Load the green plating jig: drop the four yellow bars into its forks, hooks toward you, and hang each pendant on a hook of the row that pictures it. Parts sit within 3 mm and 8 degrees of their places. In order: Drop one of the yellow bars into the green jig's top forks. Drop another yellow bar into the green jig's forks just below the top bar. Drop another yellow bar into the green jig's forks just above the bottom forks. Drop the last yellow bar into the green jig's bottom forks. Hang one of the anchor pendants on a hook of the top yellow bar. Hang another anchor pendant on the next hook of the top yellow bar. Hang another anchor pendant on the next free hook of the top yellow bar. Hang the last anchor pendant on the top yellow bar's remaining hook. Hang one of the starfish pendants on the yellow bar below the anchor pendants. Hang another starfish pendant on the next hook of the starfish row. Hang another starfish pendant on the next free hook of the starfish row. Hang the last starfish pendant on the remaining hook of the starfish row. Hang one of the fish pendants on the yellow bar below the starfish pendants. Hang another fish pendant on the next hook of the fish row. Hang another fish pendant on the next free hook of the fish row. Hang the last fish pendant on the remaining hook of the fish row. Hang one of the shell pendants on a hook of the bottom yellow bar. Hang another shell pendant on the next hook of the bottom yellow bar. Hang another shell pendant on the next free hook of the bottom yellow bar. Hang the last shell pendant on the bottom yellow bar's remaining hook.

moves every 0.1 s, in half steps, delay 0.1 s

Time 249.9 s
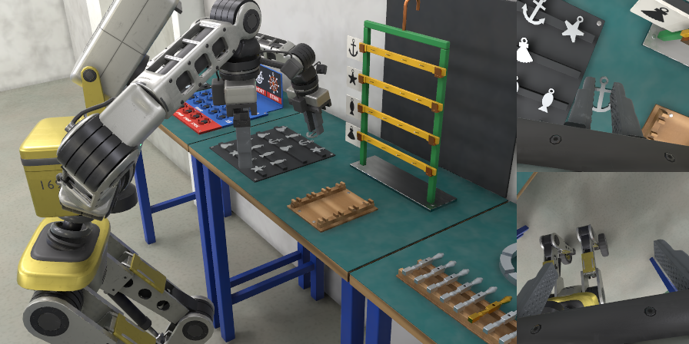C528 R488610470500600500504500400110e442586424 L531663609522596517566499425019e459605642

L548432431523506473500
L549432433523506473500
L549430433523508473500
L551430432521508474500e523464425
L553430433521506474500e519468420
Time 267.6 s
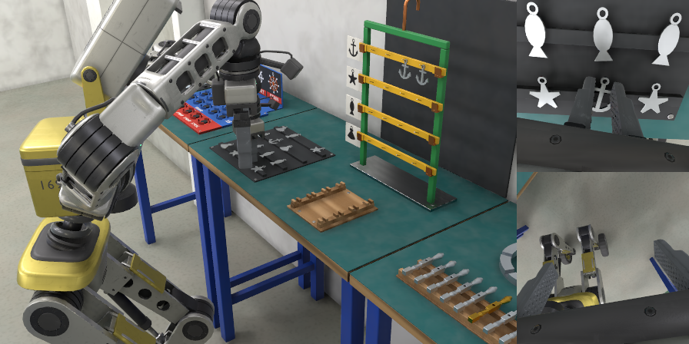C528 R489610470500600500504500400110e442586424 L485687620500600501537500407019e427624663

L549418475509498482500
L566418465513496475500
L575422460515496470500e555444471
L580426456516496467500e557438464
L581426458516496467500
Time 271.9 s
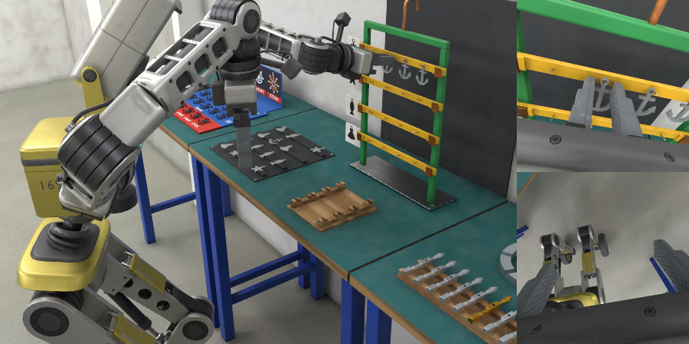C528 R488610470500600500504500400110e442586424 L570610585584522550552499414019e473591608

hold
hold
L492498494
L476494485
L456500489497500505500
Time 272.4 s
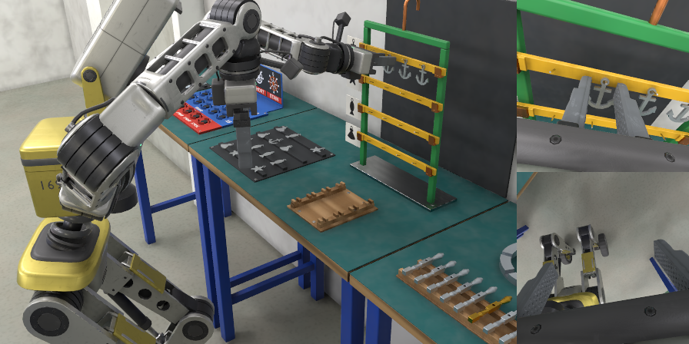C528 R489610470500600500504500400110e442586424 L570610585584522550552499414027e473591608

L439520508492500513500
L437542532487500523500e469490557
L442558553484502529500e467500570
L447568567483502531500e466512579
L448572570482502534500
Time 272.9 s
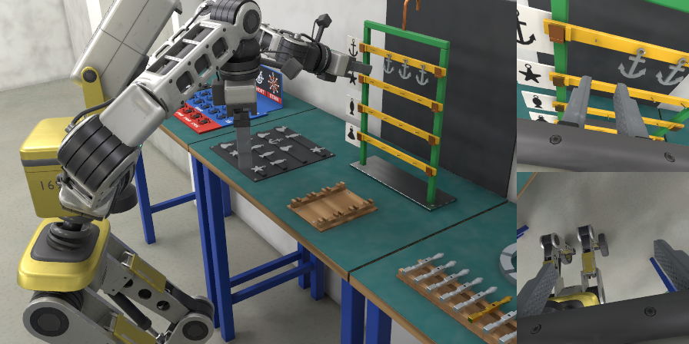C528 R488610470500600500504500400110e442587424 L555617589580538547551500414027e467589619

L448572570482500534500
L447570569482500534500
L447570567482502534500
L445568567482502534500
L445568567482502534500
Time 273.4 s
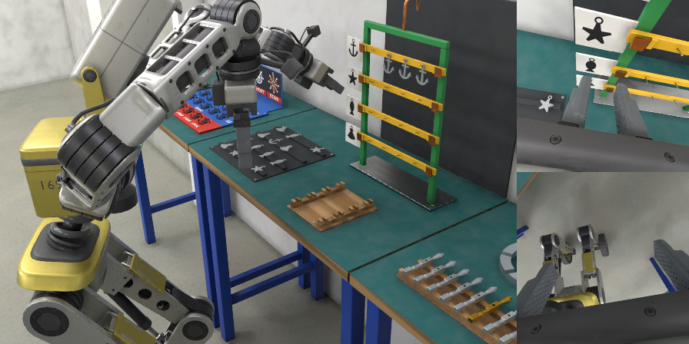C528 R488610470500600500504500400110e442587424 L541636608564567537549501413027e456596640

L445568569482500534500
L445568567482500534500e454536545
L445566567482502534500e454534539
L445564567482502534500
L443566568484502533500
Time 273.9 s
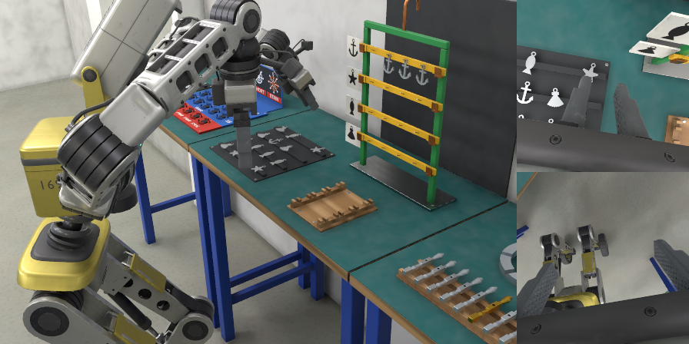C528 R488610470500600500504500400110e442586424 L526654626541588523548500412027e444607653

L442566566484500533503
L442564566482500534500
L446564565483502531500
L449562562484502529500
L459556548487502523500
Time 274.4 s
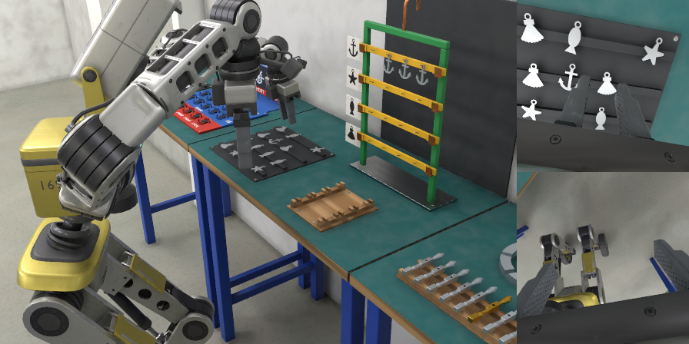C528 R488610470500600500504500400110e442587424 L511671644513599507546500411030e435617660

L474546530492500515500
L488530515498500507500
L496514506
L500502500500500500500
hold
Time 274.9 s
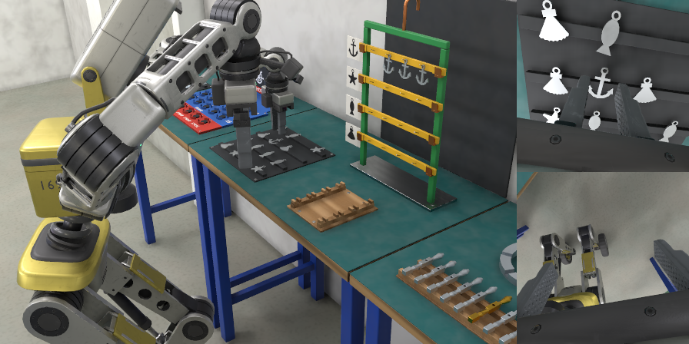C528 R488610470500600500504500400110e442586424 L505682651500600500546500411030e433621661

hold
L500500500
L500502500
L500512500
L500524500
L500528500
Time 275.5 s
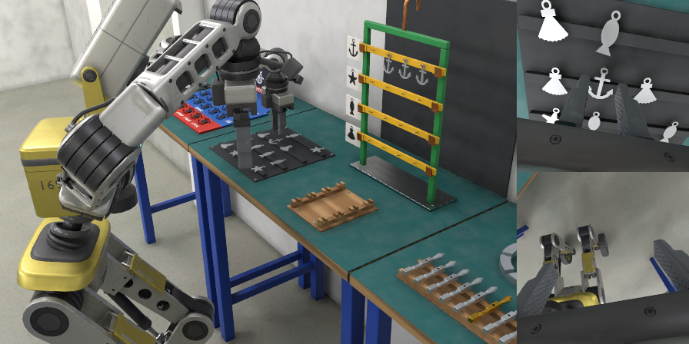C528 R488610470500600500504500400110e442586424 L505682651500600500546500411030e433621661

L500524500
L500520500
L500518500
L501510502
hold
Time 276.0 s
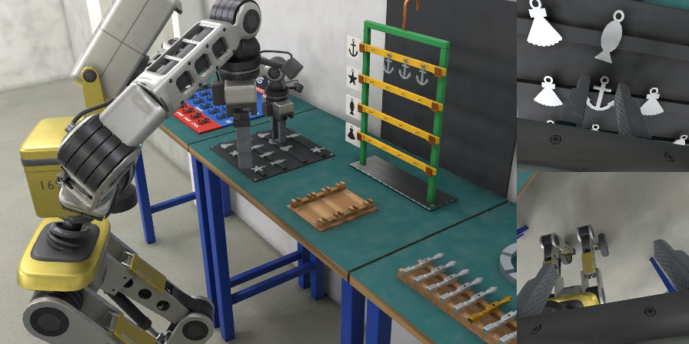C528 R488610470500600500504500400110e442586424 L505689651500600500546500411030e434623661

L500502500
L500502500501498502483
hold
L498502501500500500500
hold
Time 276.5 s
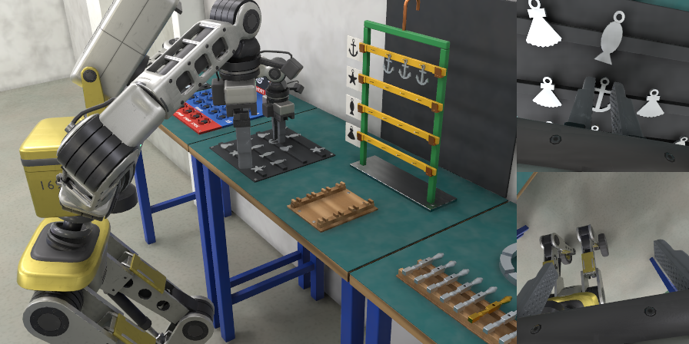C528 R488610470500600500504500400110e442586424 L505689651499600500546500411019e434623661

L500498500
L502478499
L505454496501500497500
L517430482505500490500
L530418464511498482500
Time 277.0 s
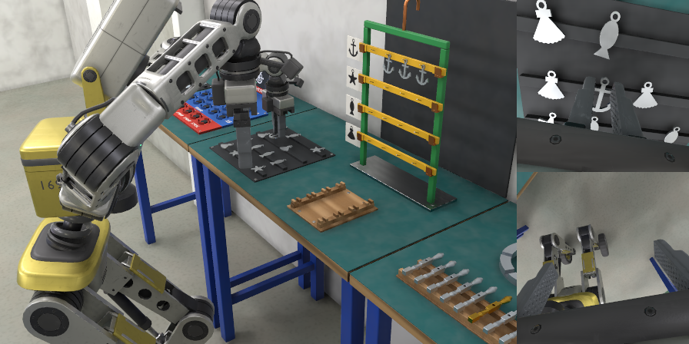C528 R488610470500600500504500400110e442587424 L505682651502600501546500411019e434622661

L542418450515498476500
L548424442518498471500
L553426438517500469500e523466486
L555424437517500469500e531458479
L555424437519498468500
